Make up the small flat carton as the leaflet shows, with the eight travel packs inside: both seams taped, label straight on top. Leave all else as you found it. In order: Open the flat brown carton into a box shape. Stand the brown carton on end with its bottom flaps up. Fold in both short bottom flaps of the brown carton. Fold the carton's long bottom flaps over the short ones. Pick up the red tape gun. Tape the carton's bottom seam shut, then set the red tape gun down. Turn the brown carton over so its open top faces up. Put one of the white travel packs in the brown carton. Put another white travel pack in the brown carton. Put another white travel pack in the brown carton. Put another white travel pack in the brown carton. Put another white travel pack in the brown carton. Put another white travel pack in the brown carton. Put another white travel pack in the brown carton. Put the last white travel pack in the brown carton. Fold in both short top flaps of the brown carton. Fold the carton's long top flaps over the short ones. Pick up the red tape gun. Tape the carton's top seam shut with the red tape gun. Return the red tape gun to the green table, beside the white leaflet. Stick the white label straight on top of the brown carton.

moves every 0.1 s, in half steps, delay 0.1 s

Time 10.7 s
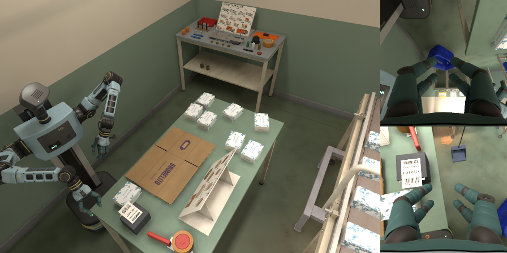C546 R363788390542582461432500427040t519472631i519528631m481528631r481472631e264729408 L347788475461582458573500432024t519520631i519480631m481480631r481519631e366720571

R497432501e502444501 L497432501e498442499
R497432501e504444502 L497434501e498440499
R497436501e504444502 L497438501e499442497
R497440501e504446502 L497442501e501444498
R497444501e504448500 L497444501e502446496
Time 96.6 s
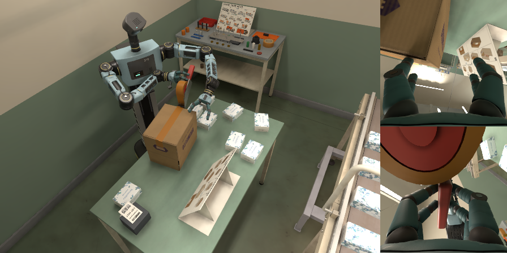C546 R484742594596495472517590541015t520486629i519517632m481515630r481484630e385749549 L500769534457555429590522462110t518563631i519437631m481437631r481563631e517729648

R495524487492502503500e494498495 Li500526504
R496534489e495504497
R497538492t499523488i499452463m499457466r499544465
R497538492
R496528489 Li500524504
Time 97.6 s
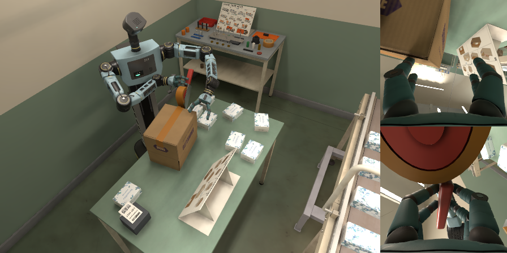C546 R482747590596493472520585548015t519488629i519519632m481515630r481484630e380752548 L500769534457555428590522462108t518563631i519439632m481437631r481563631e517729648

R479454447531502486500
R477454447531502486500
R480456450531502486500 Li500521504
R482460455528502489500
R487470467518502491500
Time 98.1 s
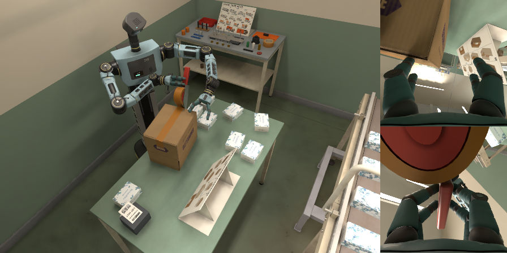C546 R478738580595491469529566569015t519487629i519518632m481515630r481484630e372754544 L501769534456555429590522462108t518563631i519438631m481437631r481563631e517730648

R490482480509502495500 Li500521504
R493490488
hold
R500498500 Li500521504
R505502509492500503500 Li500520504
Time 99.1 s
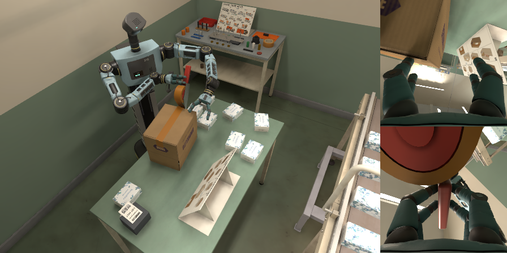C546 R482740587595491469528570566015t519486630i519517631m481515630r481484630e379754548 L501769534456555429590522462109t518563631i519437631m481437631r481563631e517729648

R529530577474500512500i500453461m500456465
R522522555480500508500
hold
hold
Li500520505
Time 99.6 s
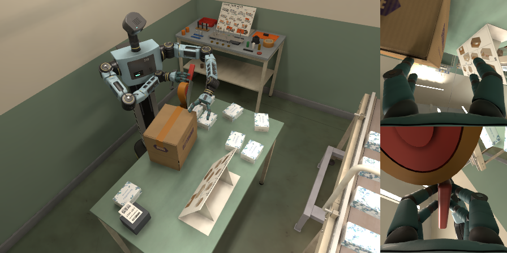C546 R486744597595492470525578557015t519486630i519516631m481515630r481484630e387754554 L501769534457555429590522462109t518563631i519437631m481437631r481563631e517729648

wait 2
R498498499497500501500
L496514500
L499492506
R498492499497500501500 L503464512
R500454504494500504500 L513434524502502487500i500520504
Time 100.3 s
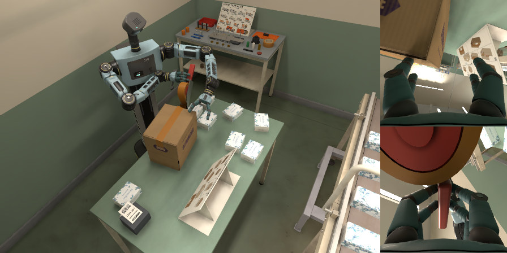C546 R486744597595492470524579557015t519486630i519516631m481515630r481484630e387754554 L501769534457555429590522462109t518563631i519438632m481437631r481563631e517729648

R499412506488500505500 L523410540507502490500i500513502
R491386496483496503500 L531392555514504489500i500493498
R482384473480490499500 L539386566519504489500i500484496
R468398438479484492500 L544382568523506489500i500483496e497444521
R459414406479478488500t500523489i500453460 L549382568525506490500i500488497
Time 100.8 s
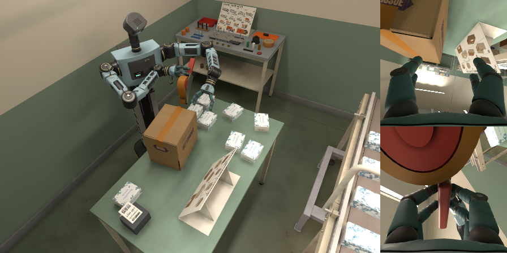C546 R486728596596492473521583551015t519486630i519516631m481515630r481484630e386745548 L507751543460563433591518462101t518563631i519446634m481437631r481563631e518720655

R452426385478474485500 L551382569526506488500
R446432378477472482500e346460429 L549388568525506490500
R443436376477470482500e341466447 L534416552
R440442377477470484500e349474466 L519450534511502496500
R429458381477472493500e345474480
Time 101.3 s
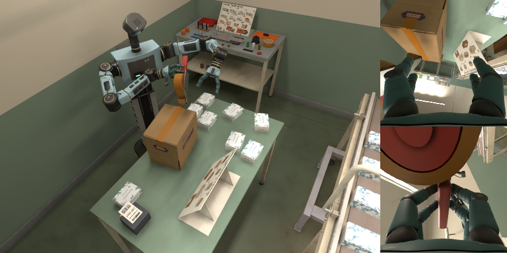C546 R477713574597479493522587544015t519485630i519516631m481515630r481484630e358738535 L517731555462574444591518462109t518563631i519437631m481437631r481563631e517712656

R419476383475474506500e348460492
R409496386474476516500e349442504 L496496503
R399510393474476525500
R391518395473476529500
R388522396473478532500
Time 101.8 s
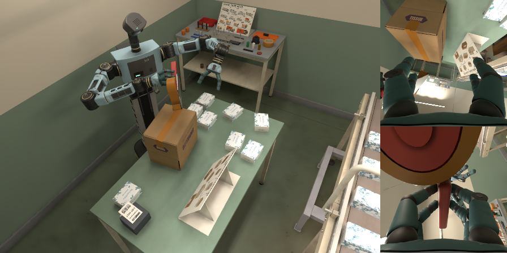C546 R462711552598486514509594533015t519485630i519516631m481515630r481484630e329727536 L518730556462575446591518462109t518563631i519437631m481437631r481563631e517711656

R386524397473478532500
R388526396473478533500
R387530398472478535500
R390534402473480536500m500457464r500543468
R393542419479486539500
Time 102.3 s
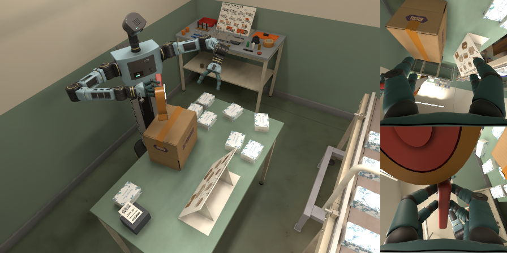C546 R442716535596507528488598517015t519485630i519516631m481515630r481484630e316719541 L517730556462575446591518462109t518563631i519437631m481437631r481563631e517711656

R396550436483494543500
R400564458489502546500
R403574475493508550500
R405580485497514552500t499524488i500453459m500457465
R405582489497516552500
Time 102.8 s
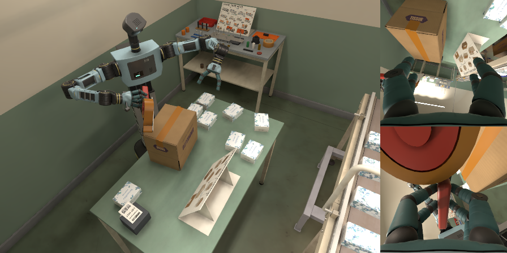C546 R421728522587538530458590507015t519485630i519516631m481515630r481484630e307718547 L517730556462575446591518462109t518563631i519437631m481437631r481563631e517711656

R407584490497516552500
R407584490497516552500
R408586493497514552500
R408586493497514552500
R408586493496514554500
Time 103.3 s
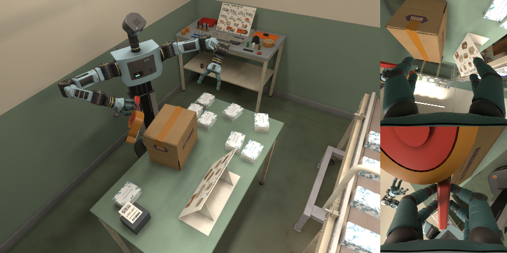C546 R403745520572566522431571512015t519485630i519516631m481515630r481484630e300720553 L517730556462575446591518462109t518563631i519437631m481437631r481563631e517711656

R408584493498516555500
R410584494498516555500
R410584494497516552500
R410584494497516552500
R410584494497516552500
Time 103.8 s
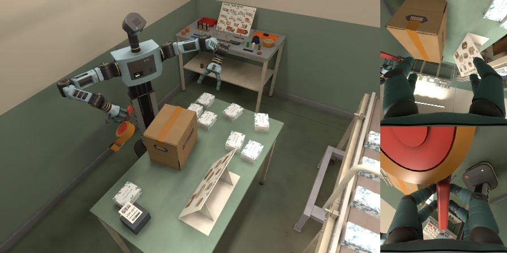C546 R385763519547587516412544520015t519484631i519515631m481514630r481484630e297722556 L517730556462575446591518462109t518563631i519437631m481437631r481563631e517711656

R410586494496516554500
R410586494496516554500
R410586492496514554500t500527487m500458467
R414580494498514550500
R436558495497510538500
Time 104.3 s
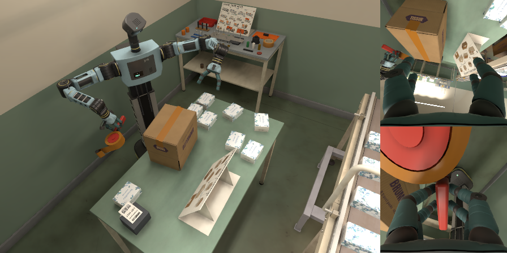C546 R367780517516598512405512529015t518483631i519514630m481514630r481483630e296724557 L517730556462575446591518462109t518563631i519437631m481437631r481563631e517711656

R461534499
Rt500528485i500456460
hold
hold
hold
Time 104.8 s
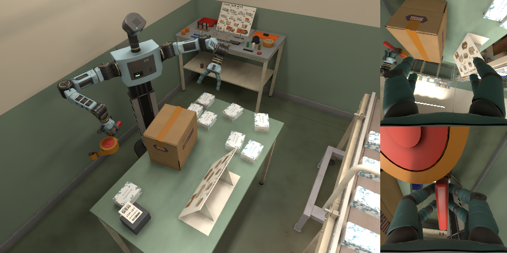C546 R360786516504599512405500532015t518482631i519513630m481514629r481483630e297724556 L517730556462575446591518462109t518563631i519437631m481437631r481563631e517711656

hold
hold
L498498504
R497498501 L496498503
hold
Rm500459468
hold
R499496502
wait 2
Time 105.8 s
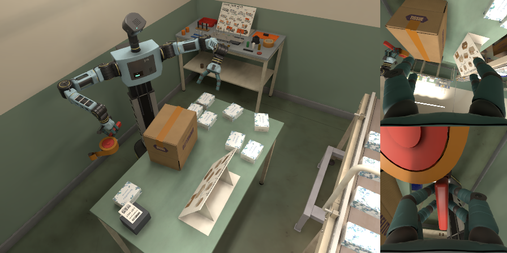C546 R360787516504599512405500532015t518482631i519513630m481514629r481483630e297724556 L517730555462575446591518462109t518563631i519437631m481437631r481563631e517711656

B501498502
B506491510
B513482522
B521472534
B528464545
L495500493 B533457553
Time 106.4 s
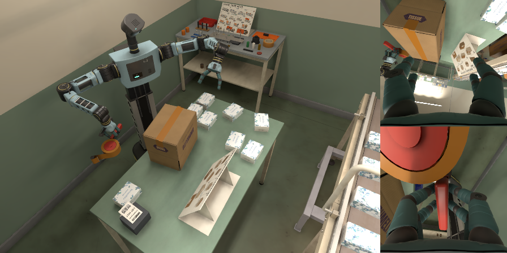C546 R366786505503599511403500525015t518482631i519513630m481514629r481483630e301724534 L520730556467575443593518469109t518563631i519437631m481437631r481563631e510711655

B537452559
B539449562
B539449563
Rt500529484i500456461m500459469 B538451561
R500494504 B536454557
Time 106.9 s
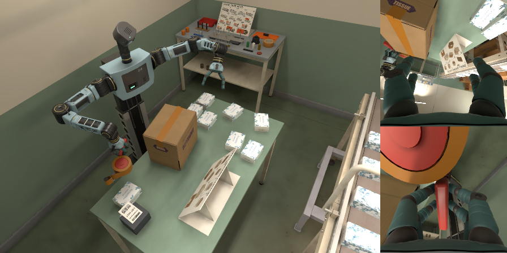C546 R387787470500599512400500502015t518482631i519513630m481514629r481483630e318724485 L525730555480575437598518491109t518563631i519437631m481437631r481563631e494711650

B531460550
B525467541
B519475530
B511485519
hold
